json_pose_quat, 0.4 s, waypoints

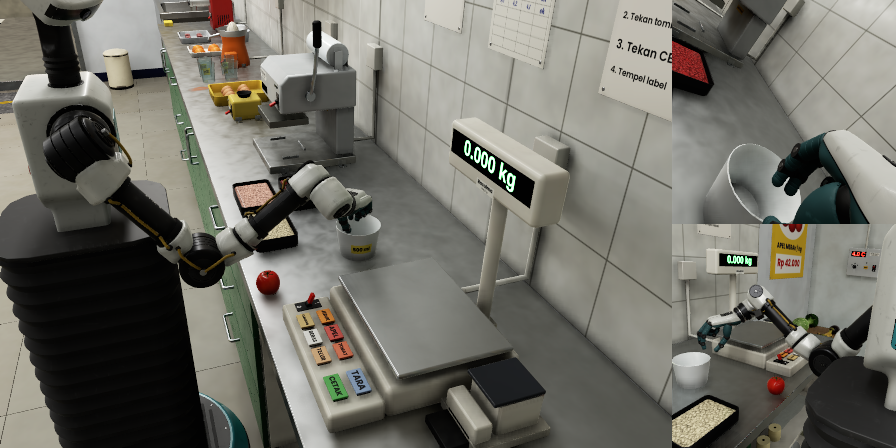R 585 -113 123, 22 26 -94, 60 72 34, 27, tips 15 27 124, 24 69 125, 6 69 125, -10 40 66, -21 39 59. Camera 154 -1272 819, 28 82 -49, 95 -32 0
{"arm": {"position": [0.585, -0.113, 0.123], "rotation": [0.060, 0.335, 0.926, 0.164], "gripper": 0.027, "thumb": [0.015, 0.027, 0.124], "index": [0.024, 0.069, 0.125], "middle": [0.006, 0.069, 0.125], "ring": [-0.010, 0.040, 0.066], "little": [-0.021, 0.039, 0.059]}}

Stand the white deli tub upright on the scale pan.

{"arm": {"position": [0.586, -0.108, 0.075], "rotation": [0.060, 0.335, 0.926, 0.165], "thumb": [0.015, 0.025, 0.124], "index": [0.023, 0.068, 0.126], "middle": [0.006, 0.068, 0.125], "little": [-0.021, 0.039, 0.060]}}
